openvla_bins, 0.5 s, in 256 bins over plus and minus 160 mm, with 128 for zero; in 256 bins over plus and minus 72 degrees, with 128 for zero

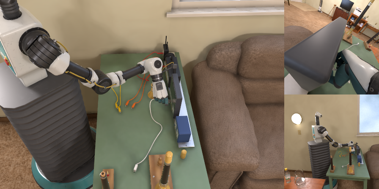R 132 41 1441, 23 64 73, 8 74 -67, 7, tips 17 31 107, 18 61 108, 7 45 63, -10 42 56, -22 42 51. Base. Camera 1922, 1 -65 -76

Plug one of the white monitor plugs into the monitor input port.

133 128 129 128 131 130 0 130 145 115 132 112 113 128 128 130 128 129 128 128 128 128 128 128 128
